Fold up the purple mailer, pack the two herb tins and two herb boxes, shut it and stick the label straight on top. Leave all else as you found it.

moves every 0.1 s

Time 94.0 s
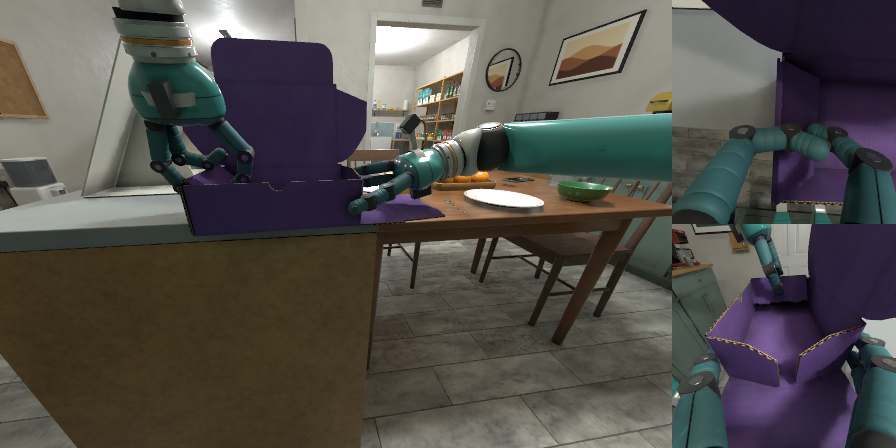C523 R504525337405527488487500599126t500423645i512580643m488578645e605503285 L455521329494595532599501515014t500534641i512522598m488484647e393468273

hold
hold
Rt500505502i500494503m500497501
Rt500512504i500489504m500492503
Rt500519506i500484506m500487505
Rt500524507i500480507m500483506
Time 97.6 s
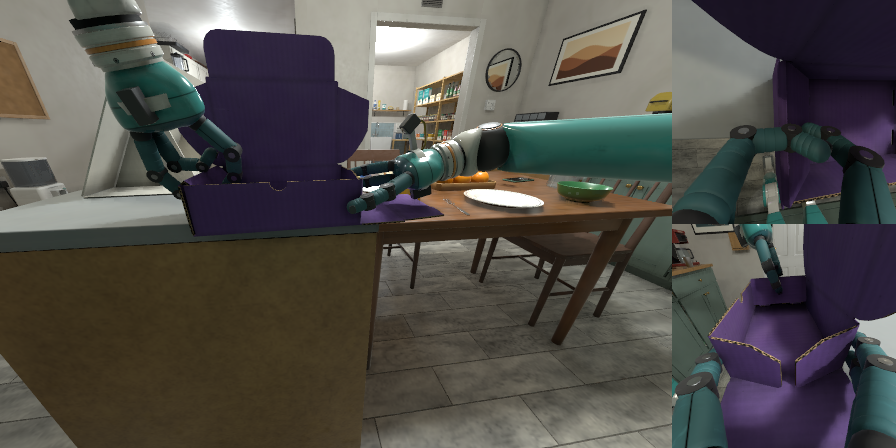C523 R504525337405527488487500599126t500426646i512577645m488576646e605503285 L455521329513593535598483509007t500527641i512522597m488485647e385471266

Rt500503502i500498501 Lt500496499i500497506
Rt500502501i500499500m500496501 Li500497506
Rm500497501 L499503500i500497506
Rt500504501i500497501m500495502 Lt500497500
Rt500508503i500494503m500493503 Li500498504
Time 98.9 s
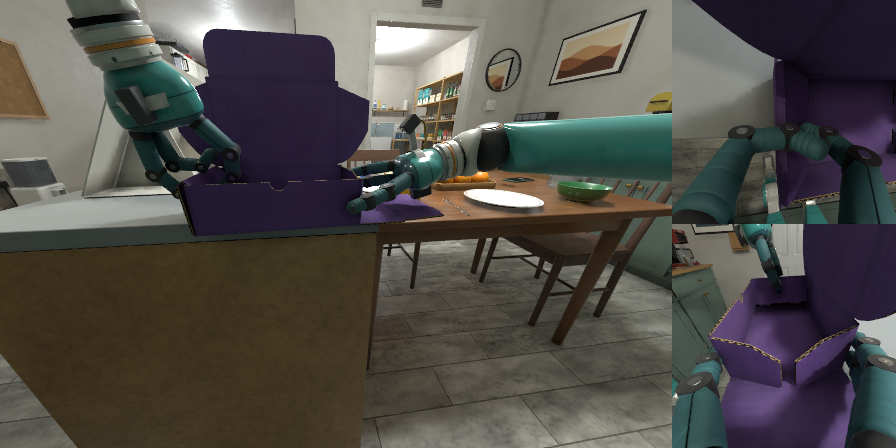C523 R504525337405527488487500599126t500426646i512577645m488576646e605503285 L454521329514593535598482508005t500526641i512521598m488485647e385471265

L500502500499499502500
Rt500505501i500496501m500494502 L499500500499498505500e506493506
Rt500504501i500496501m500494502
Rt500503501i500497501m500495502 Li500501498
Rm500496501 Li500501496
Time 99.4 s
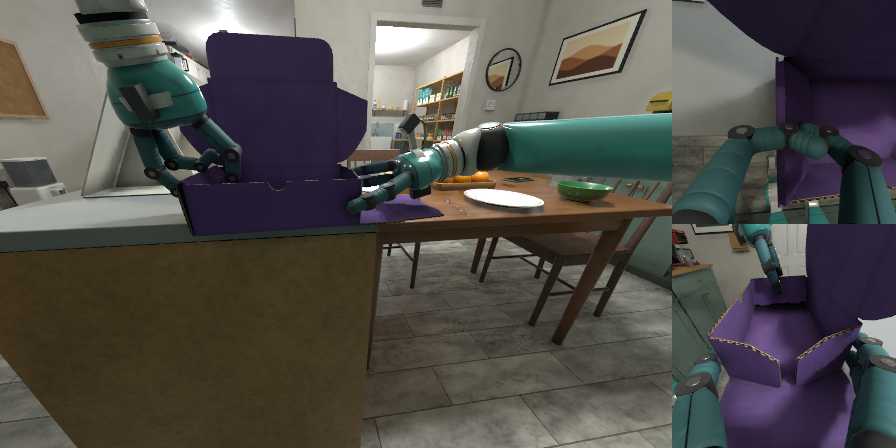C523 R503525337405527488487500599126t500425645i512578644m488576645e605503285 L454521329509594534599487510006t500526641i512521599m488485647e386469267

Rt500504502i500496502m500495502 Li500501494
Rt500505502i500495502 Lt500508500i500501496m500510497
Rt500506502i500494502m500494502 Lt500497499i500500501m500519491
Rt500507503i500493503m500493503
Rt500507503 Lt500492499m500514493
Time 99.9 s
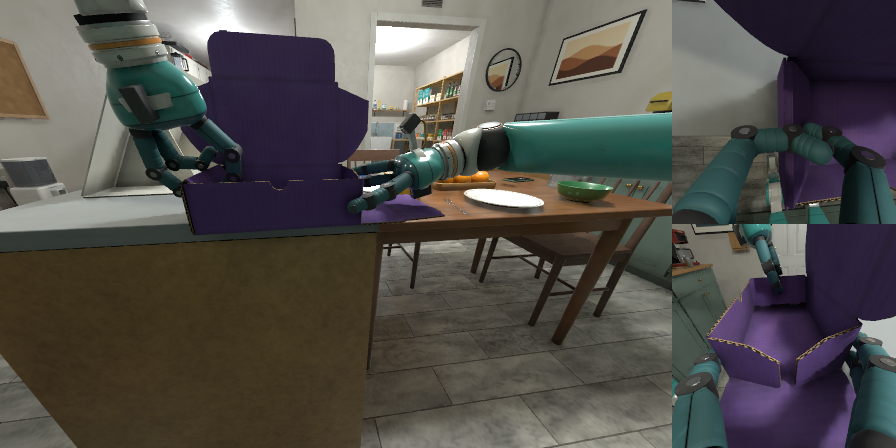C523 R504525337405527488487500599126t500425645i512578644m488576645e606503285 L454521329509594534599487510004t500528641i512523595m488491645e386469267

Rt500508503m500492503 Li500498504
Rt500510504i500493503m500491503 Lt500496499i500498507
Rt500511504i500493503 Li500497508
hold
Rt500509503i500495502
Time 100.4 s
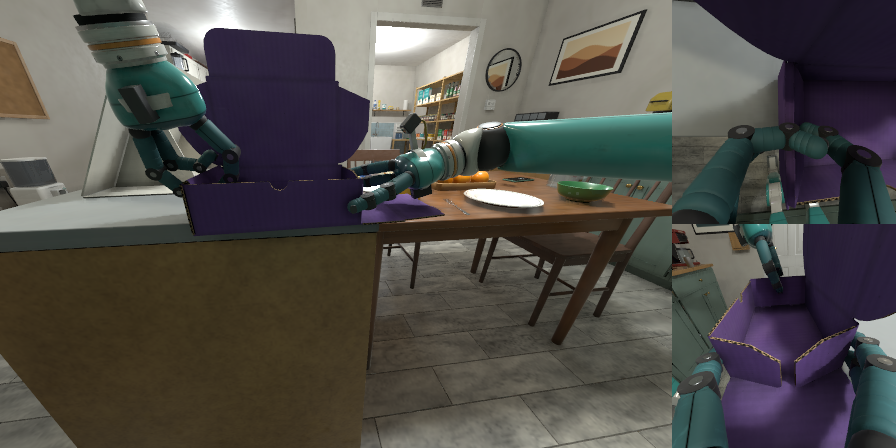C523 R504525337405527488487500599126t500426646i512576645m488575646e606503285 L454521329509594534599487510002t500525641i512521600m488492644e386469267

hold
Rt500508503i500496502m500492503
Rt500507502i500496501m500493502
Rt500506502i500497501m500494502
Rt500505502
L500500500499499503500
Rt500507503i500496502m500492503 L498499499499498505500
Rt500509503i500495502 L497499499499497506500
Rt500510503m500491503 L497500499499498506500
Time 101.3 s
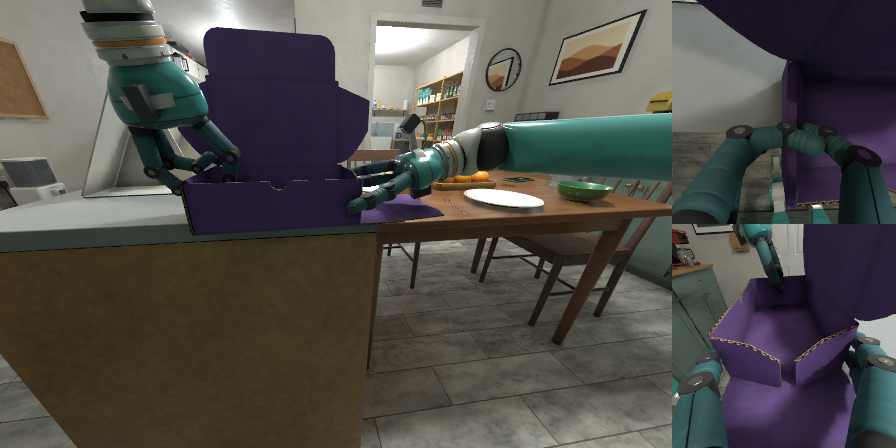C523 R504525337405527487487500599126t500426646i512577645m488575646e605503285 L453521329502594533599493513000t500525641i512520602m488495643e388468268

Rt500509503 L497500500499498506500i500503492
L497500500499498505500i500504487m500507496
Rt500507503 Lt500497499i500504487m500505498
Rt500507502m500492503 Li500501498m500504498
Ri500496501 Li500499505
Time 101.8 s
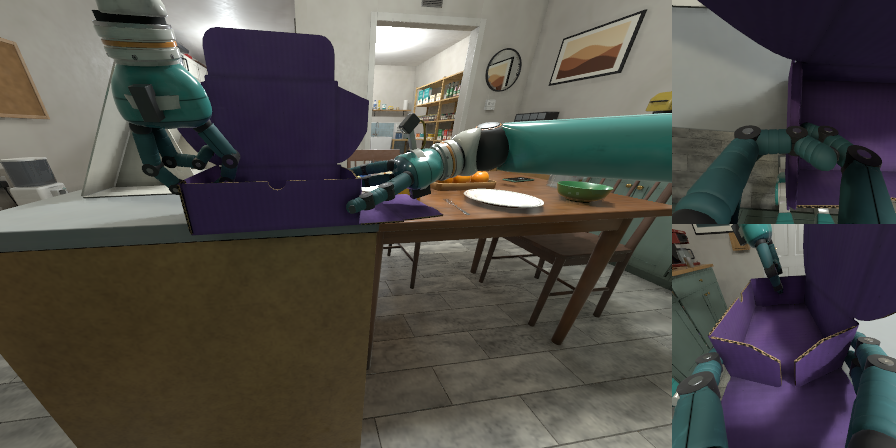C523 R503525337405527488487500599126t500426646i512576645m488575646e605503285 L451521329495595532599500515000t500525641i512524590m488498642e390467270

Rt500508503i500496502 Lm500503498
Li500498505m500509493
Lm500513491
Rt500506502
Ri500496501 Lm500510493
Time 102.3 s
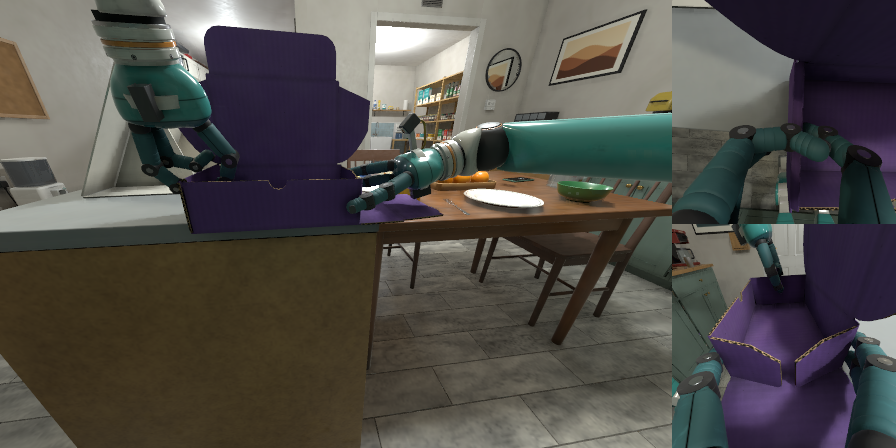C523 R504525337405527488487500599126t500426646i512577645m488576645e605503285 L451521329495595532599500515000t500524641i512522597m488500640e390467270

Ri500497501 Lt500497499m500509494
Rt500506502m500493503 Lm500508495
hold
Rm500492503
L500500500
Rt500505502i500498501m500493503
Rt500504501m500494502
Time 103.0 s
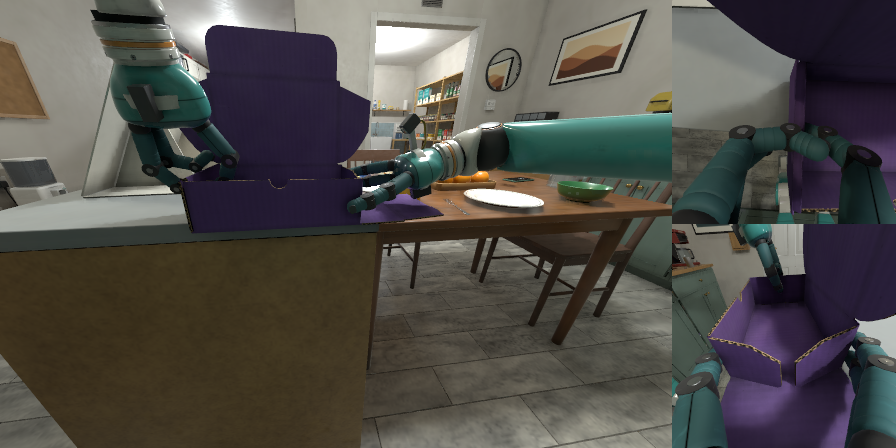C523 R504525337405527488487500599126t500426645i512577645m488576646e605503285 L451521329495595532599500515000t500524640i512521598m488502639e390467270

Ri500499501
Rt500503502m500495502
Rt500502501i500499500m500497501
Rt500502501i500499500 L500503500499499501500
Rm500498501 L501506500499499502500
Rt500505502i500496502m500495502 L501507500
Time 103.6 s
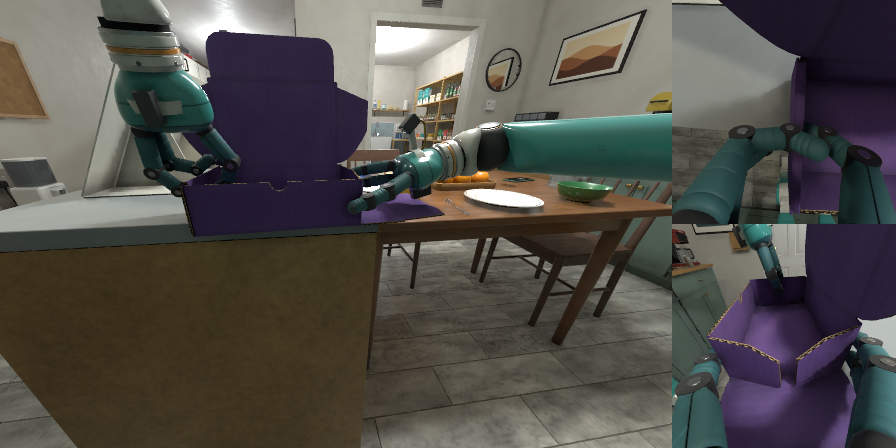C523 R504525337405527488487500599126t500425645i512579644m488577645e605503285 L451522329493595532599502516000t500524640i512521597m488502639e391468271

Rt500508503i500493503m500493503 L500507500
Rm500492503 L500509500i500501500
L501510499i500501502
Rt500506502i500494502m500493502 L501510499i500501504m500506497
Rt500505502i500495502m500494502 Li500501506m500506496
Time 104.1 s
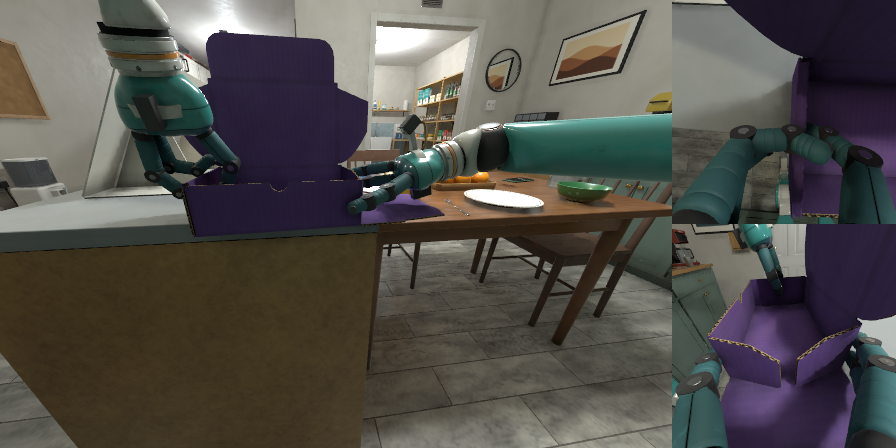C523 R504525337405527488487500599126t500426645i512578644m488576645e605503286 L451523329494594533599501516000t500525640i512522595m488503637e391468271

Li500501507
Rt500507503i500494503m500493503 Li500500508
Rt500509503i500493503m500491503
Ri500492503 L502512499
L502514499
Rt500507503i500493503
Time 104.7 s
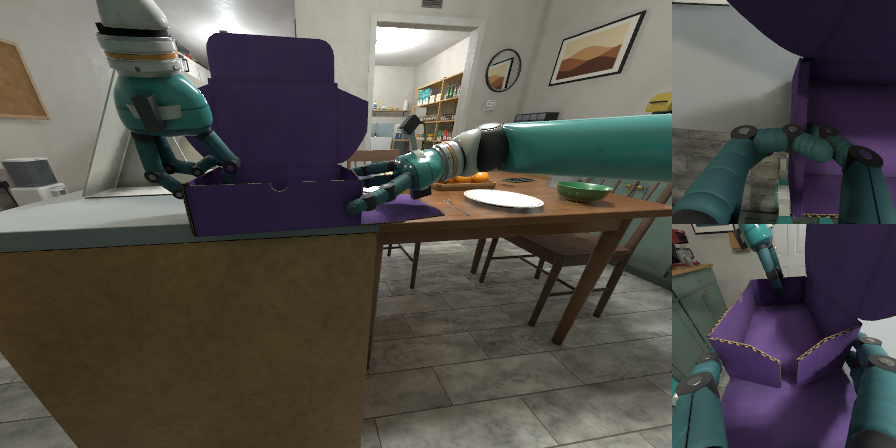C523 R504525337405527488487500599126t500426646i512578644m488576645e605503286 L451523329494594533599500516000t500525640i512524596m488503637e390469270

Li500498501
Rt500508503 Li500497501
Rt500510503i500492503m500491504 Li500496503
Rt500512504i500491503m500489504 Li500497507
Rt500512504i500490504 L502513499i500497511
Rt500510503i500492503m500490504 L502514499i500498510
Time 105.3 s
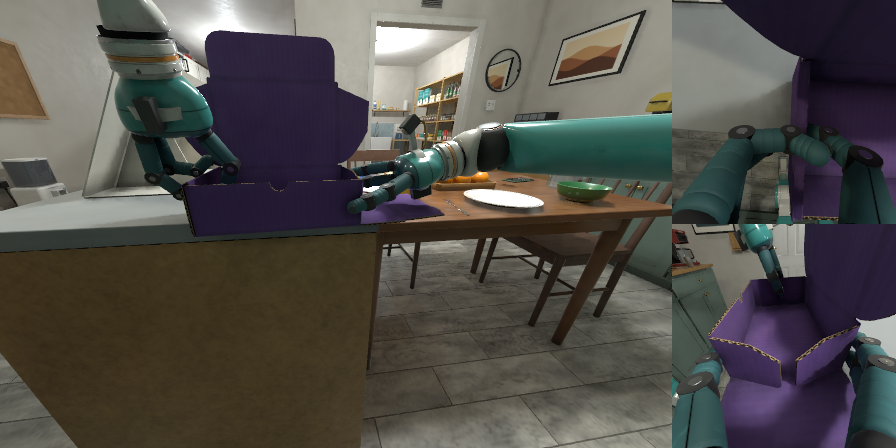C523 R504525337405527488487500599126t500427646i512577645m488576646e605503286 L451524329494594533599500516000t500525640i512521594m488503636e390469271

Rt500508503i500494503 L502515499
Rt500507502i500495502m500492503
Rt500505502i500497501m500493502
Rt500503501i500498501m500494502
Rt500502501i500499500m500496502
Rt500503501i500497501m500494502 L502516499
Rt500504502m500493503 L502518499
hold
Rt500506502i500496502m500492503 Li500501506
Rt500507502i500495502m500491503 Li500502505
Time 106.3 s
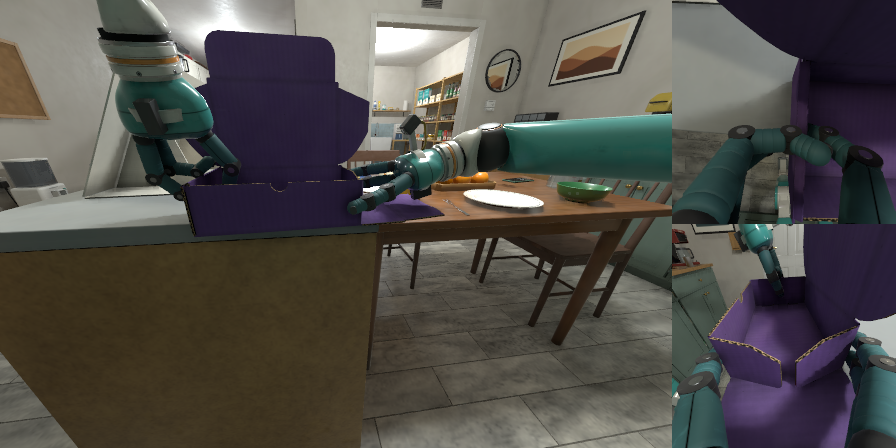C523 R504525337405527488487500599126t500426646i512577645m488576646e605503286 L451524330495594533599500516000t500525640i512522594m488503636e390469271

Rt500509503i500494503m500490504
Rt500507502m500491503 L502516499i500502506
Rt500506502i500495502m500492503 L502511499497500504500
Rt500504502i500497501m500493503 L501505499497499506500i500501507
Rt500503501i500499500m500495502 L502501500497497510500
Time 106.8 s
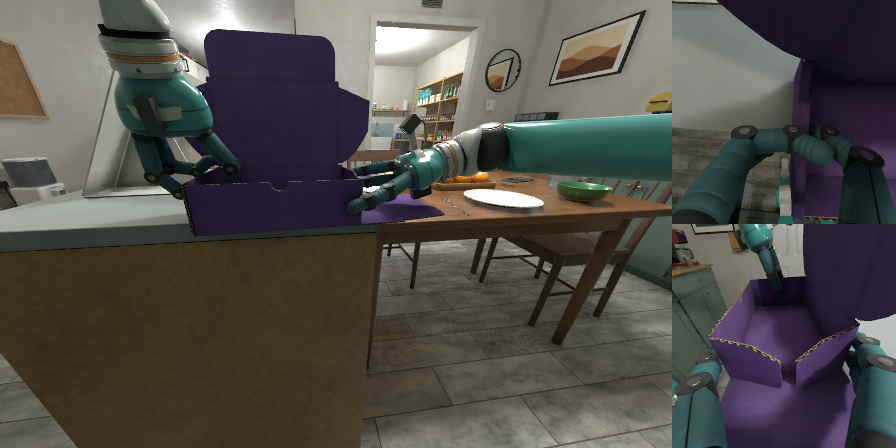C523 R504525337405527488488500599126t500426645i512577645m488576646e606503285 L450523329492594532599503517000t500527641i512523595m488504636e391468271

Rt500502501m500496501 L503499500497496514500
L503499500497495515500i500498502
Ri500498501m500495502 L503499500497495516500i500498501
Rt500506503i500496502m500493503 L503500500497495516500i500498499
Rt500510504i500493503m500490504 L503501500497495514500i500501497e527490514
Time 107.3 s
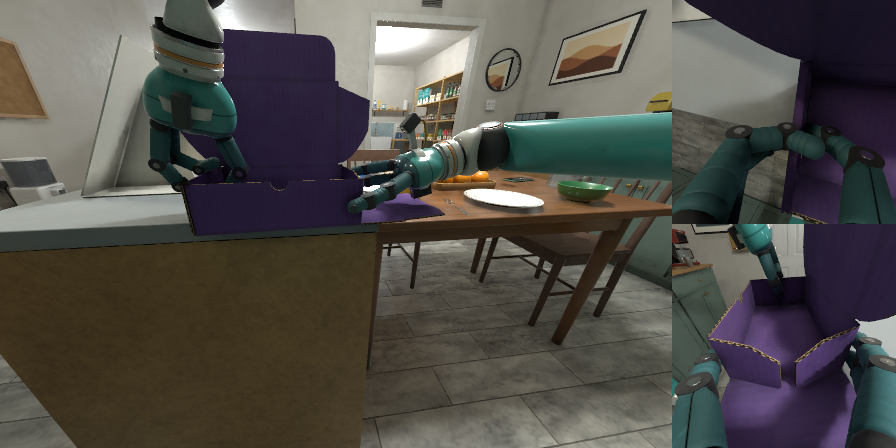C523 R504525337405527488487500599126t500425645i512577645m488576645e606503285 L451522329465590526593528524000t500528642i512519599m488504637e404465279

L502505499498497508500i500504495
Rt500510503i500494502 L501509499i500508494e508495504
L500511499i500505498
Rt500509503i500495502 L501513499i500508497
Li500509498
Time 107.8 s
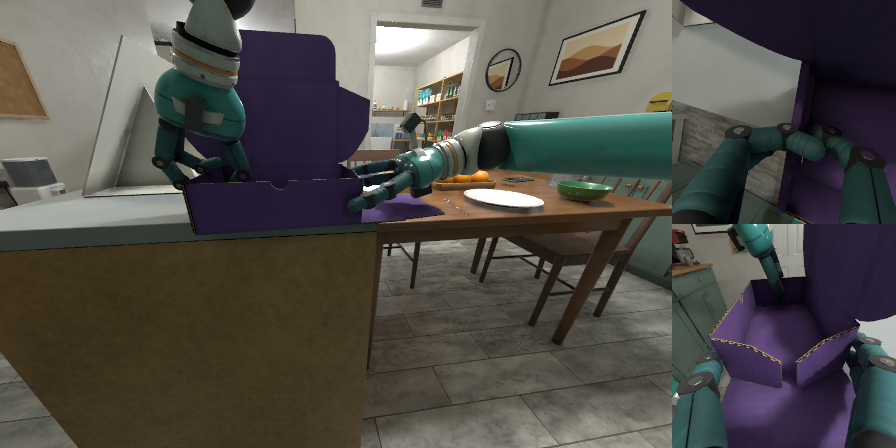C523 R504524337405527488487500599126t500427646i512577645m488576645e606503286 L451521329460588525590534527000t500529641i512519598m488504637e407461281

Rt500506502m500491503
Ri500495502
Rt500505502m500492503 Li500509498
Ri500496502m500491503 L502514500
L502516500
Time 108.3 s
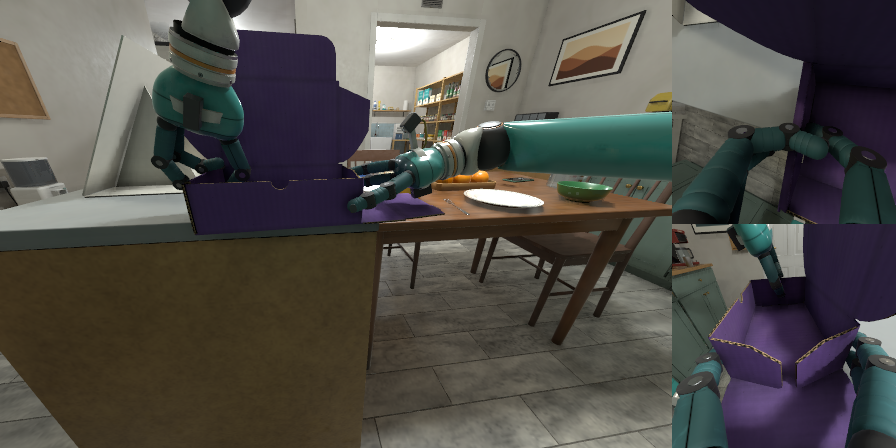C523 R504524338405527488487500599126t500427646i512577645m488576645e606503286 L450521329461588526591533527000t500530642i512522599m488505637e407461281

L502517500
L502518500
hold
hold
L502513500497501503500
L502509500497501502500
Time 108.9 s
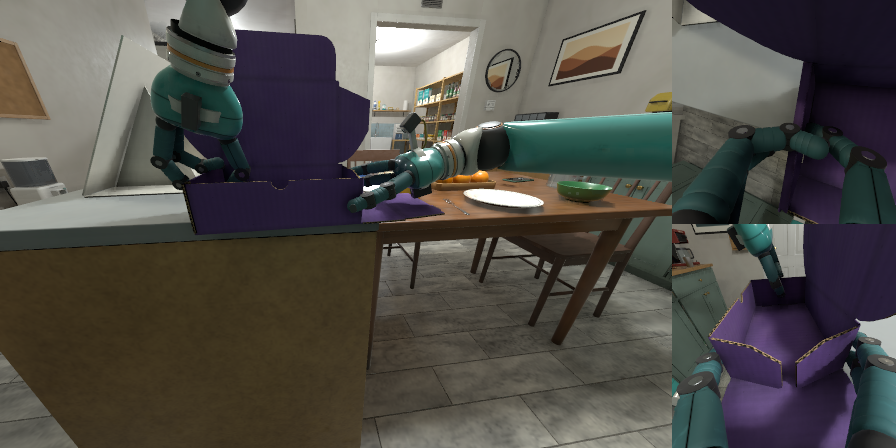C523 R504524337405527488487500599126t500426646i512578645m488576645e606503286 L450521329462589526591532527000t500530642i512522600m488505637e406461281

L503506500498501500500
L503505500499502499500
L503504501499502499500
L503505501499501498500
L503507501499501499500i500496497
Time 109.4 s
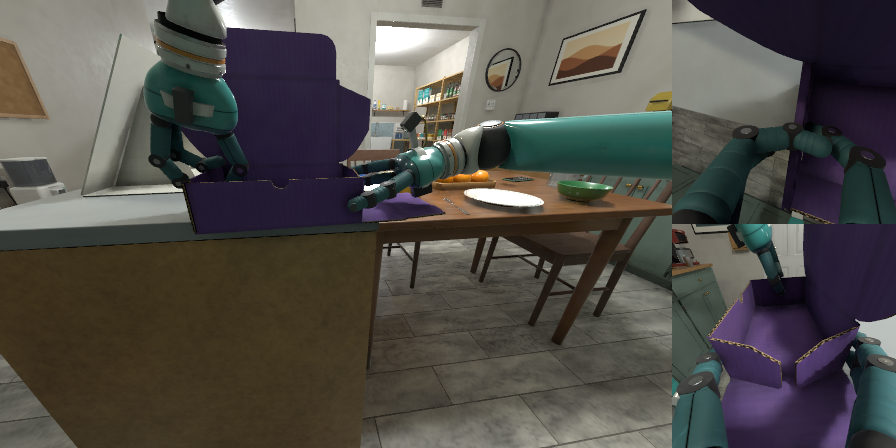C523 R504524337405527488487500599126t500426646i512577645m488576645e606503286 L451520329467590527593527525000t500529642i512525601m488505637e403461279

L503510500499501500500i500494499
L502511500i500493500
Rt500506502i500495502m500490504 L501511499t500495498i500494498m500506496
L500511499t500496499i500498499
Lt500497500i500502501
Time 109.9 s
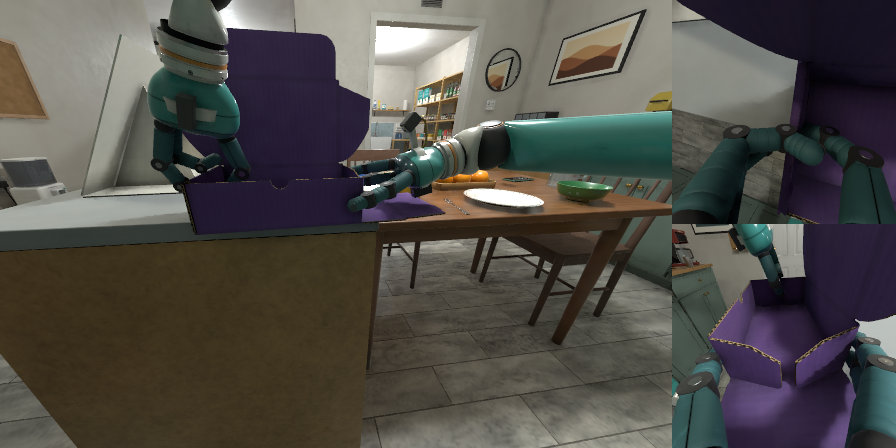C523 R504524337405527488488500599126t500426646i512577645m488576646e606503286 L451522329468591527593526524000t500526641i512517594m488502637e403462279

hold
Rt500505502i500497501m500492503
Rt500504502i500498501m500493503 L500509499
R498501499t500503501m500494502 L500506499
R498501498m500493503 L500503499498500502500
R498501497t500504501 L500502499498499503500
R498501496 L500502499499499503500
